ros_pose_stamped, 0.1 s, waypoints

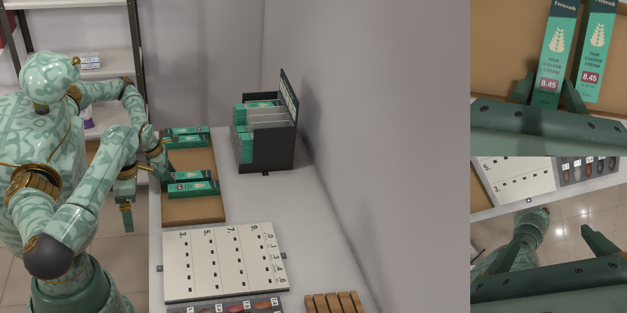R 301 -280 306, 0 0 -100, 0 -100 0, 110. L 398 206 19, 42 -1 -91, -1 -100 0, 53. Base. Camera 439 -1199 1140, 11 80 -60, 99 -13 1
right_pose: {position: {x: 0.3012, y: -0.2801, z: 0.3065}, orientation: {x: 1.000, y: 0.000, z: -0.001, w: 0.000}}
right_gripper: {position: 0.1100}
left_pose: {position: {x: 0.3981, y: 0.2060, z: 0.0193}, orientation: {x: 0.977, y: -0.005, z: 0.214, w: 0.002}}
left_gripper: {position: 0.0525}
base: {forward: 0.0000, left: 0.0000, turn_left: 0.000}

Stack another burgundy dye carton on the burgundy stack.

right_pose: {position: {x: 0.3013, y: -0.2803, z: 0.3061}, orientation: {x: 1.000, y: 0.001, z: 0.000, w: 0.000}}
left_pose: {position: {x: 0.3973, y: 0.2057, z: 0.0147}, orientation: {x: 0.977, y: -0.006, z: 0.214, w: 0.002}}
left_gripper: {position: 0.0125}
base: {forward: -0.0001, left: 0.0000, turn_left: 0.000}
